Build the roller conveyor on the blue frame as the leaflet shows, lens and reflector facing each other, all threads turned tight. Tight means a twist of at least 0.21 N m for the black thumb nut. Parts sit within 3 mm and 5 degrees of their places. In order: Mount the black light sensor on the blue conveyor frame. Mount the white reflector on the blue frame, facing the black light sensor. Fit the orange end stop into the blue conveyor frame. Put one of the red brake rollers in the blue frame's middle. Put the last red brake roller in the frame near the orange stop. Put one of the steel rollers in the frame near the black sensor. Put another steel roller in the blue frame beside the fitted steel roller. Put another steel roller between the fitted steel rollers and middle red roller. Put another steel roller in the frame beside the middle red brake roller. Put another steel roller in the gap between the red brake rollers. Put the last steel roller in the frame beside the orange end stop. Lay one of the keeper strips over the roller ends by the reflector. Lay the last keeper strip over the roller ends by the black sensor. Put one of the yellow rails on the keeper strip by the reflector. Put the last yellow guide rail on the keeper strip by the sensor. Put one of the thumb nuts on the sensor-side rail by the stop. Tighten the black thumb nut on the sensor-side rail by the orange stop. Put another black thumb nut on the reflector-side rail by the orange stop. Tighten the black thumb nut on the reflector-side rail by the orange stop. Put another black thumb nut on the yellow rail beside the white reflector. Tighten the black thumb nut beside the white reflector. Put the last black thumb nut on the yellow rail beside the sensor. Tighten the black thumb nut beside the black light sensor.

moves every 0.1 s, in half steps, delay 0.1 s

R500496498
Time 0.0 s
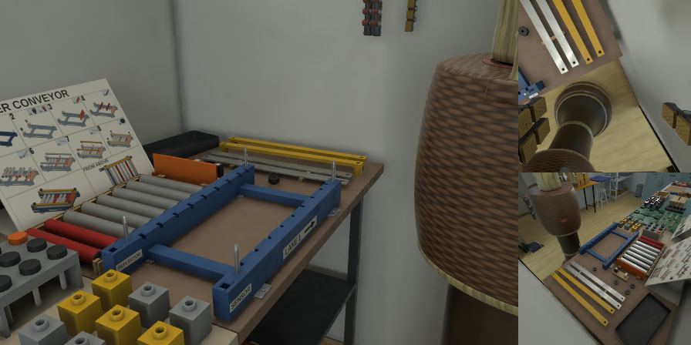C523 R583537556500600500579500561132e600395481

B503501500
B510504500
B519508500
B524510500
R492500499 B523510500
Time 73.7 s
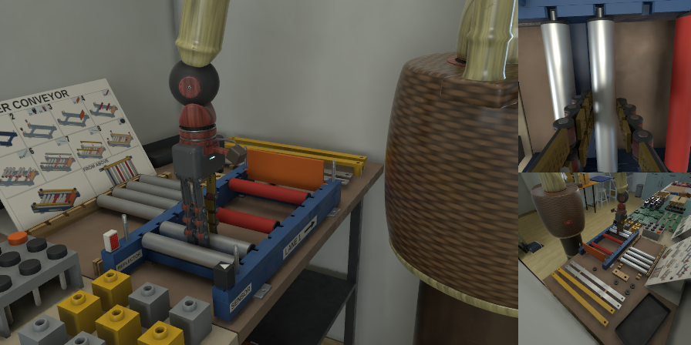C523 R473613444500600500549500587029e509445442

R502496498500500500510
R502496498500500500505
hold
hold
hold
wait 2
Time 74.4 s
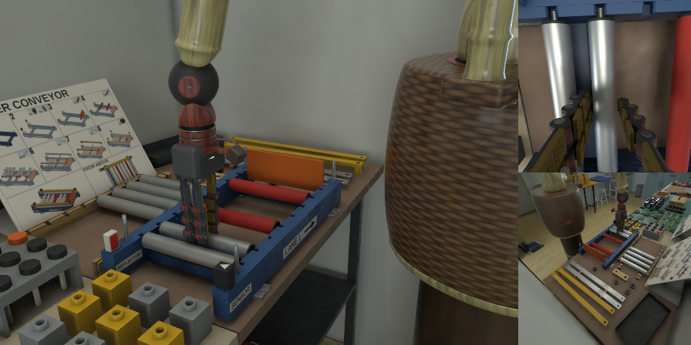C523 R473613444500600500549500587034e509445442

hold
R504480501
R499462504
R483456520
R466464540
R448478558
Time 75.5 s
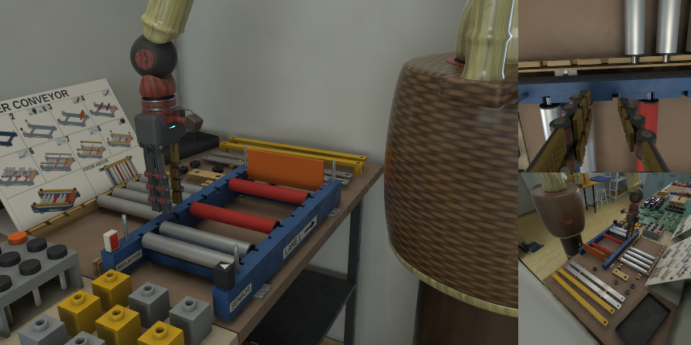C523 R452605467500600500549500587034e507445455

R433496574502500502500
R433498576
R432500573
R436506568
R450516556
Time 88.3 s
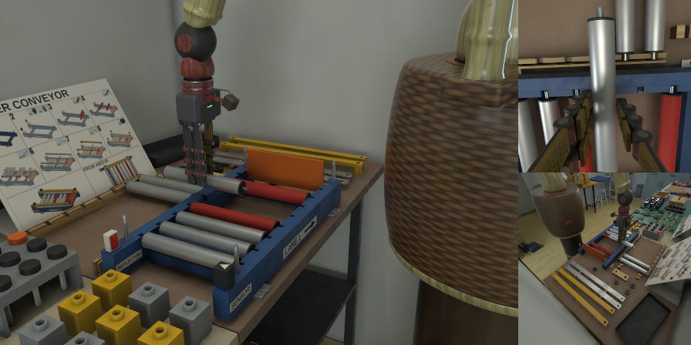C523 R474601486498600500549501587029e519437469

R595508456
R576518464
R554526475
R528526488
R511520495500500498500
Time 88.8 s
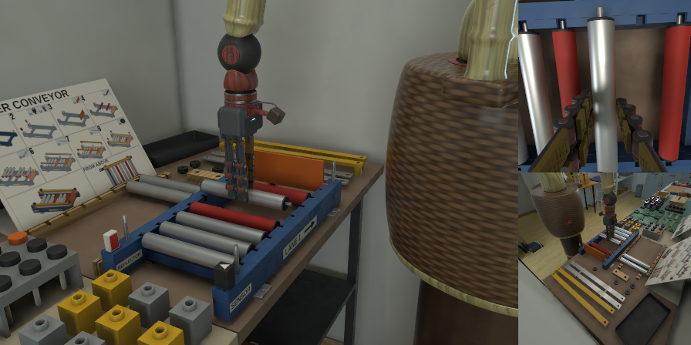C523 R491608477499600500549500587029e521438467

hold
R502498500
hold
hold
R504498499
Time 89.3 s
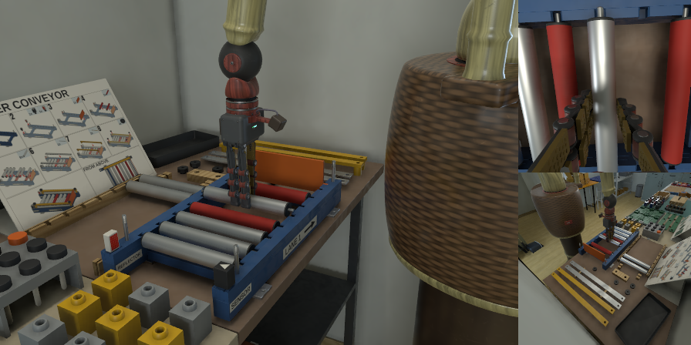C523 R492609477500600500549500587029e520439467

R504504499
R504512499
R502516500
R504512499
R504504499
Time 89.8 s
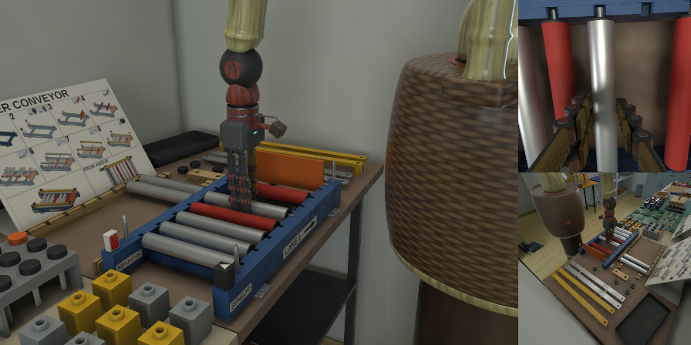C523 R492613477500600500549500587029e518443467

hold
R502496500
R502496500
hold
hold
hold
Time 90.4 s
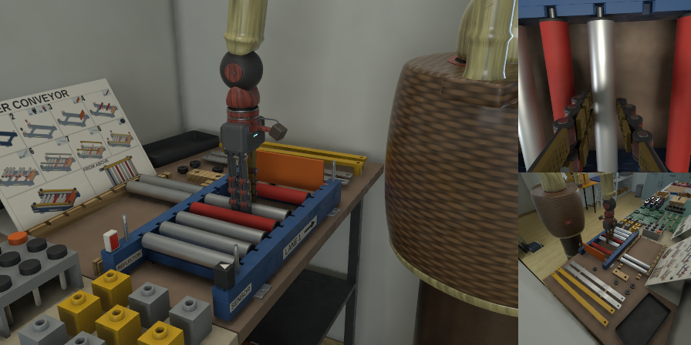C523 R492614477500600500549500587029e518443468

R504496499500500500510
R504496499500500500506
R502496500
hold
hold
hold
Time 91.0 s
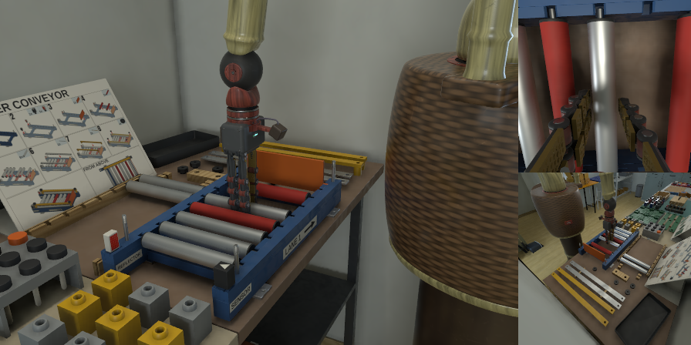C523 R492614477500600500549500587035e518443468

hold
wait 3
R504480499
R500462502
R482456514
R464464527
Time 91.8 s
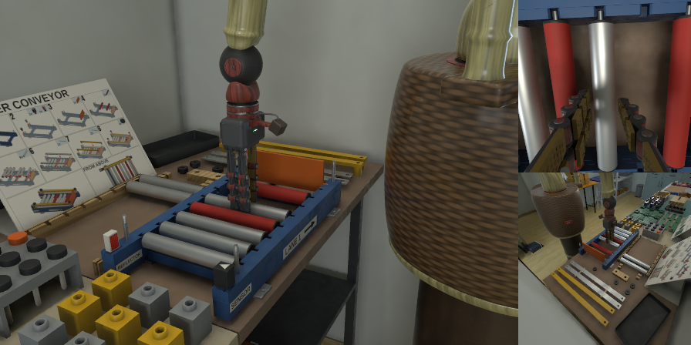C523 R491609478500600500549500587035e520438467

R440476544
R426488555
R419494560
R420496558
R423496558
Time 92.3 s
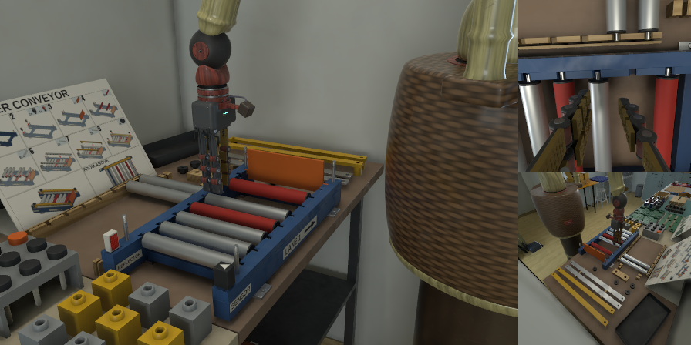C523 R472605491500600500549500587035e516443473

R423494558
R422494558
R422498558
R422504556501500504500
R426508553
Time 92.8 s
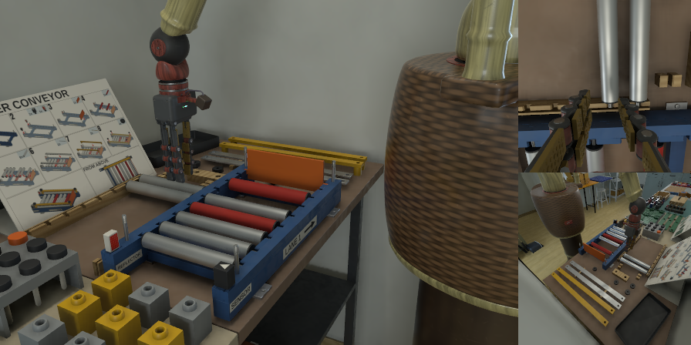C523 R450605508500600500549500587035e510455480

R442516543
R461522531
R482522516
R495516503
hold
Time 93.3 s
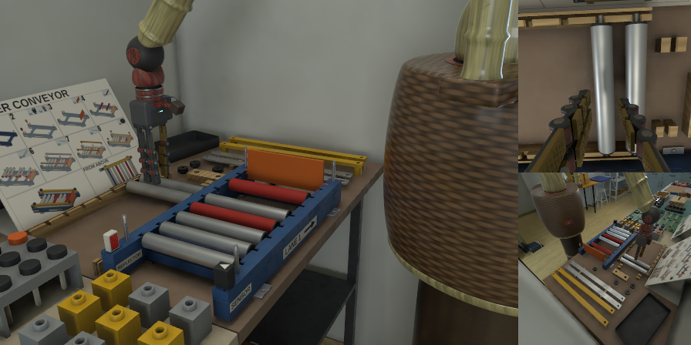C523 R437611517500600500549500587035e506466483

R504498499
R502496500
hold
hold
hold
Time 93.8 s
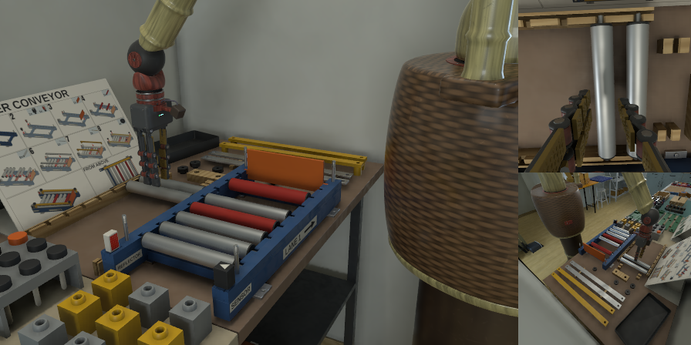C523 R437612516499600500549500587035e506468483

R504506499
R504518499
R504528499
R502528500
R502522500
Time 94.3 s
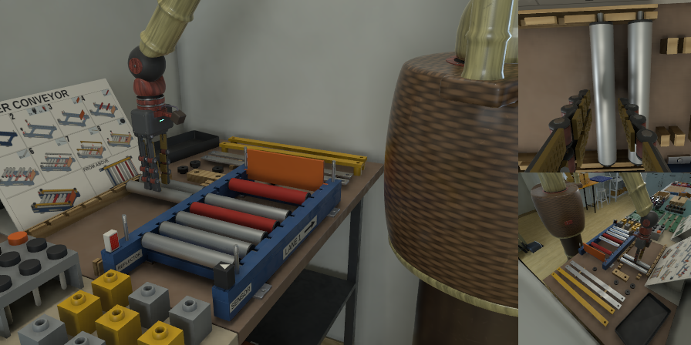C523 R438617516499600500549500587035e505473484

R502512500
R504502499
R504498499
hold
R502496500500500500465
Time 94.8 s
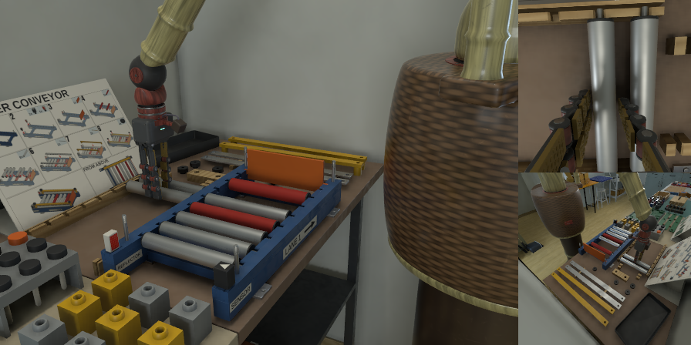C523 R437620516499600500549500587035e505475484

hold
hold
R504496499
hold
hold
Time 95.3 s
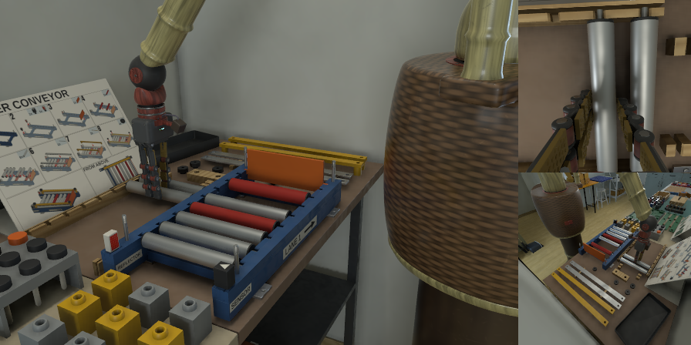C523 R437620516499600500549500587030e504475484

hold
hold
hold
hold
R504482499
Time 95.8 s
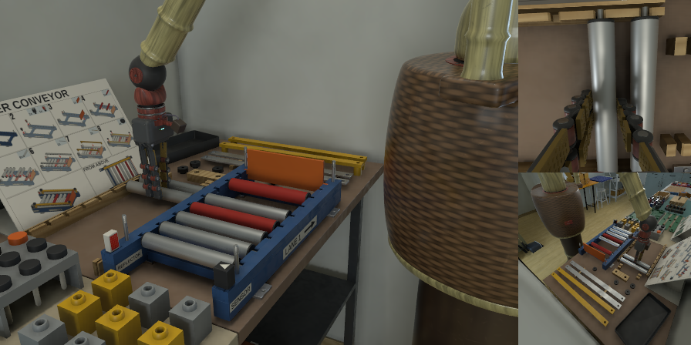C523 R437620516499600500549500587029e505475484

R504464499
R510442497
R521430491
R554430477
R578438464
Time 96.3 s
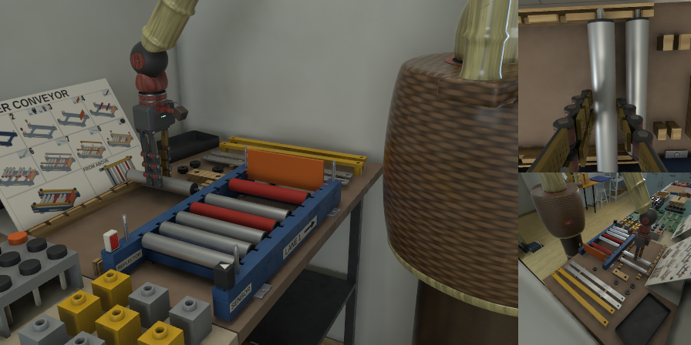C523 R441609515498600501549500587029e509459482

R593456456
R597472455
R601484455
R601490455
R601494453
